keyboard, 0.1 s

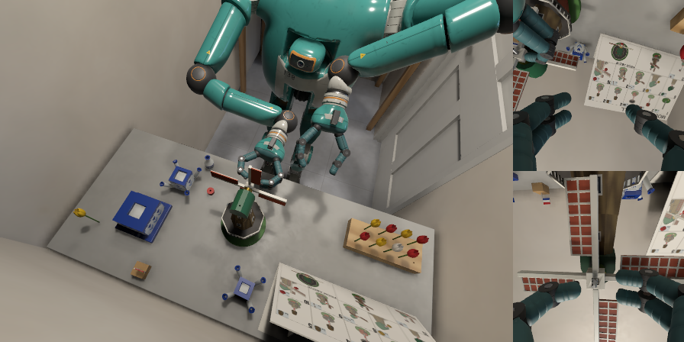R 9 624 284, -44 1 -90, 90 4 -44, 35, tips 0 -27 129, 12 26 131, -12 26 131. L 171 543 298, -23 51 -83, 97 12 -19, 63, tips 0 41 145, 12 -40 147, -12 -40 147. Base. Camera 832, 3 89 46, 100 -3 0

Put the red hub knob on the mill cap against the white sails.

R> d4 w9
